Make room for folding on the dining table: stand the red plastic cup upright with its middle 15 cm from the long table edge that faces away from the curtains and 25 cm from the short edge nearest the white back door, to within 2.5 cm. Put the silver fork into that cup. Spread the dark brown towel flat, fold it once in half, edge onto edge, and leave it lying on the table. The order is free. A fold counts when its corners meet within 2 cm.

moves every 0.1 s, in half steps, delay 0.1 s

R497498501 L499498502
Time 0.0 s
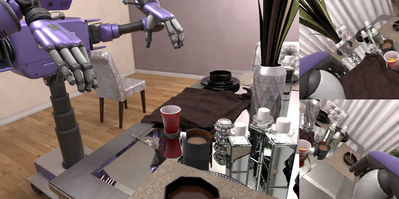C522 R421558451500600500581500442168t526482716i537682718m507683719r478684713l451681680e296527408 L513547571500600500418500558168t526519716i537318718m507317719r478316713l451319680e505519703

L497498501
Li502500500m501500500r500518502l500504502
R498498503 Li503500500m502500500r501572489l503539511
Li504500500m503500500r503601448l510592492
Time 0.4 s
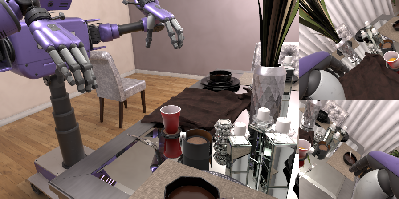C522 R421558451500600500581500442168t526482716i537682718m507683719r478684713l451681680e296527408 L513547571500600500418500558168t526519716i538318718m508317719r478332714l451324683e505519703

Lm503500500r504580408l512602442
Lr504534429l508559422
Lr501505469l502513444
Ll501499481
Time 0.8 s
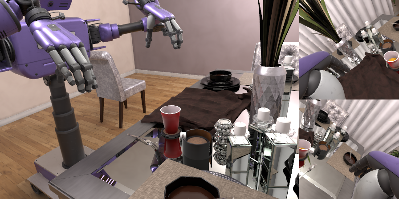C522 R421558451500600500581500442168t526482716i537682718m507683719r478684713l451681680e296527408 L512547571500600500418500558168t526519716i541318718m511317719r483431623l463433613e505519703

Lr500500496
Ri499500500m500497500 Lr500500496l501500497
Ri496500500m500466497r500482502l500496502 Lr500500496
Ri493500499m501424474r501428488l503461511 Lr500500497l500499497
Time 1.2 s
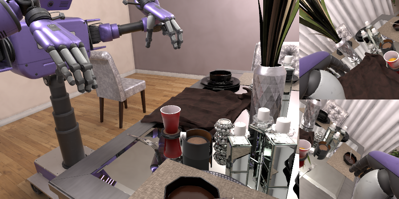C522 R421558451500600500581500442168t526482716i535682718m507670719r478678714l451679681e296527408 L513547571500600500418500558168t526519716i541318718m511317719r483431619l463433607e505519703

Ri492500499m503409433r503399448l510408492 Lr500499498l500499498
Ri494501499m503439428r504420408l512398442 Lr500499498l500499498
Rm503477453r504466430l508441422
Ri499500500m501495483l502487444
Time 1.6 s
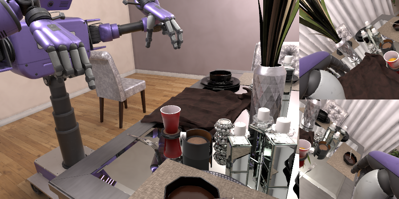C522 R421558451500600500581500442122t526481716i527683717m510577641r482569627l463565629e296527408 L513547571500600500418500558168t526519716i541318718m511317719r483430616l463432605e505519703

Rm500499490l501501481
Rm500500492r500500496
Rr500500496l501500497
R502500504500496500500i500495502r500502494l500502495 L497502493500504500500t500499500i500502501m500501500
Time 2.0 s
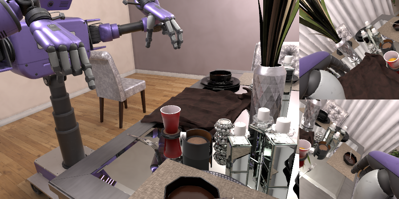C522 R421558451500600500581500442122t526481716i526683717m511576630r483569620l463566609e296527408 L513547571500600500418500558168t526519716i541318718m511317719r483430616l463432605e505519703

R514510511500486500500t500504501r500500497l500501497 L497516470500510500500t500495502i500504502m500503501r500499498l501500498
R524520517500476500500t500506502i500490502r500501497l500501498 L500534443500518500500t500494502i500505501m500505500r500499500l501500500
R534528521501470498500i500493501 L501548423500524500500
R539530524501466498500t500508502i500489502m500500497r500501496l500501497 L500554416498528499500t500496500i501499498m500504499r500500501l500500501
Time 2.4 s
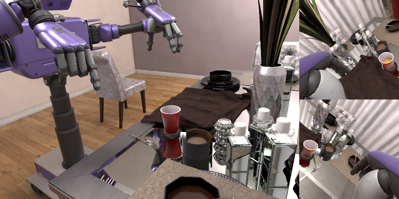C522 R426562454499600500590501456111t527486718i527672720m511576630r483570616l463568605e298530408 L513553560499600502427498568161t527513718i541329722m511322719r483429616l463432604e507523696

R539530529501464498500t500506500i500497500m500501500r500501500l501500500 L500552413497530498500t500497500i501495498m500505500
R540530530502464497500t500510499i500492499m500500501 L502552414494528499500t500496500i500504498m500505500e507542443
R540532527501466494500t500508499i500493499l500500501 L500552413494528499500t500496499i500503499m500506500e505538447
R538532526501466494500t500510499i500491499 L501554411492528497500t500496500i500508500m500505500
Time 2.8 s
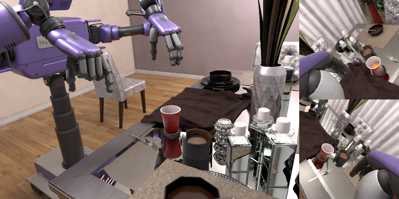C522 R434569459498600499598502479096t527497718i527663720m511576630r483570616l463568604e301534408 L514564543499600503442497581153t527508718i541329720m511327719r483430616l463432605e508528686

R539530529503464495500t500512500i500489500 L501552411492528497500t500496500i500505500m500505500
R541530528502464497500t500512500i500488500 L500554413492528497500t500494500i500505500m500505500
R543532526502466497500t500512500i500489500 L503554412492526497500i500504500m500505500
R540532527503466495500t500511500i500488500e536532510 L500554413492526497500t499496500i500504500m500505500
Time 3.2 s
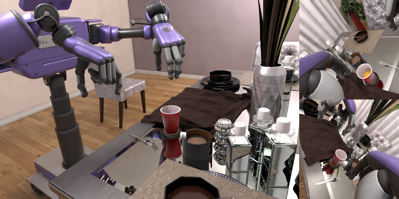C522 R445577465498600499599502511072t527514718i527647719m511576630r483571616l462569604e309540410 L514577521499600504465496594138t527500718i541336720m511335719r483430616l463432605e508536668

R537532528503466495500t500511500i500490500 L499550415492524497500t499495500i500505500m500505500
R539530529503466495500t500510500i500491500 L500548420490520496500t500495500i500504500m500505500
R540532527500466496500t500510500 L501546426490514496500t500495500i500504500m500505500e486536435
R541532528500466496500t500509499i500490492 L501546430492508497500t500498500i500501500m500501500e484530434
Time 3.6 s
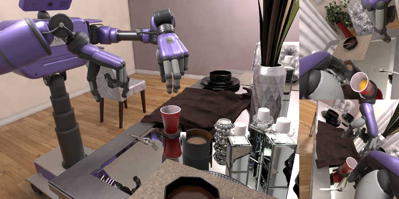C522 R452583470498600500594502535054t527526718i527635719m511576630r483571616l462569604e315544412 L515587505499600503481497598128t526495718i541341720m511341719r483430616l463432605e506540656

R539532529502466497500t499510493i500488485 L500542432t500490500i500505500m500505500r500500497l501499497
R538534526502466497500t500509488i502487481 L498540438t500498500i500501500m500501500r500500499l501500500
R538540526502468497500t501506488i502492488 L498532450493498496500t500501500m500501500r500500501l500500501
R537550528499468497500t500500498i502493495 L499522464
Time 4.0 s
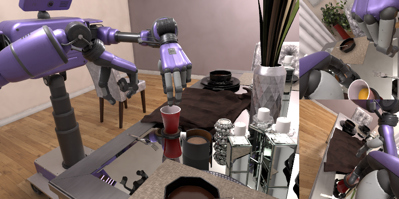C522 R463592476499600501579500562031t527540706i529618699m511576630r483571616l462569604e329551418 L516598489499600502484498599120t526491718i541344720m511344719r483430615l463432604e503545641

R535564527499470497500t500501499i500497499 L499510483
R531574522499476497500t502510493i501494499e552542534
R521584515499484497500t502513489i500494499e534544528
R509586508499492497500t502510493e520548522
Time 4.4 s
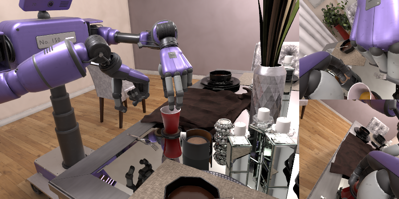C522 R470608481499600500564501577019t529549699i530612698m511576630r483571616l462569604e338558424 L516599487500600500483500599122t526492718i541344720m511344719r483430616l462432605e502546640

R500590504t501505497i500497500e506554518
R497584501t500503499e499550513 L497498501
R497568501t500503499e499540513
R497546501
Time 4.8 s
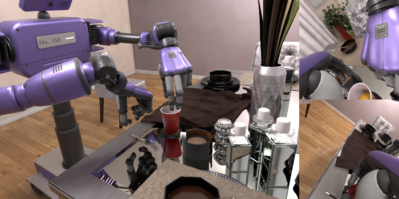C522 R470627481499600501563500577012t529554695i530610698m511576630r483571616l462569604e337567426 L516599487500600500483500599122t526492718i541344720m511344719r483430616l462432605e502546640

R497520501499500497500
hold
R497496501
hold
